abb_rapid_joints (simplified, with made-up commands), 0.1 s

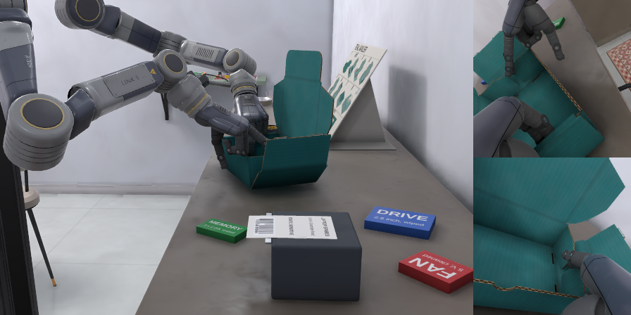R joints 45 49 -91 106 17 -73 62, 499 -92 54, 9 11 -99, 100 0 9, 96, tips 24 22 127, 24 133 108, 3 135 118, -10 40 66, -22 39 60. L joints 43 67 -94 80 97 -52 -48, 507 84 34, 3 -6 -100, -26 96 -7, 10, tips 13 -31 125, 23 -54 124, 6 -57 124, -10 -42 52, -22 -42 52. Torso joints 623. Base. Camera 591 -1119 342, -8 96 -26, 100 8 -1
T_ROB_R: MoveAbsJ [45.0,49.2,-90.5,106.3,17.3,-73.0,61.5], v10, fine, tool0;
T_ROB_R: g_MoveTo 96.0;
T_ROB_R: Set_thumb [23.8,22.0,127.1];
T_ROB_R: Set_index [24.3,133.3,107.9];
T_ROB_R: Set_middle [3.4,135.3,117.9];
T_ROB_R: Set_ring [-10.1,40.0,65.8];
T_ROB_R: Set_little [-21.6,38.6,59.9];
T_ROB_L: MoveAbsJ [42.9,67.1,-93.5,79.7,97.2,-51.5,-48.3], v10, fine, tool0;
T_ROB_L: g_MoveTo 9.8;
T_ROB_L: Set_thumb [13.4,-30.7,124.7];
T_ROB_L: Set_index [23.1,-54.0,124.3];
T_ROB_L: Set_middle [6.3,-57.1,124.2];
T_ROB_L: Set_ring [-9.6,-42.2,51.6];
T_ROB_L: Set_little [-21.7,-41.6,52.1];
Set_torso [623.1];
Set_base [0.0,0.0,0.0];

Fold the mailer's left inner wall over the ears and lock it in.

T_ROB_R: MoveAbsJ [44.5,49.6,-90.0,105.9,17.8,-73.1,61.4], v20, fine, tool0;
T_ROB_R: g_MoveTo 94.0;
T_ROB_R: Set_thumb [20.4,16.6,126.1];
T_ROB_R: Set_index [24.4,122.0,113.8];
T_ROB_R: Set_middle [4.1,120.8,122.4];
T_ROB_R: Set_ring [-10.2,40.0,65.8];
T_ROB_R: Set_little [-21.3,38.6,59.9];
T_ROB_L: MoveAbsJ [42.3,65.1,-94.0,76.3,98.6,-52.4,-50.8], v150, fine, tool0;
T_ROB_L: g_MoveTo 0.0;
T_ROB_L: Set_thumb [15.3,-40.2,122.5];
T_ROB_L: Set_index [23.2,-53.3,124.0];
T_ROB_L: Set_middle [6.3,-57.2,124.3];
T_ROB_L: Set_ring [-10.3,-42.2,57.4];
T_ROB_L: Set_little [-21.7,-40.6,52.9];
Set_torso [621.5];
Set_base [0.1,0.0,0.0];
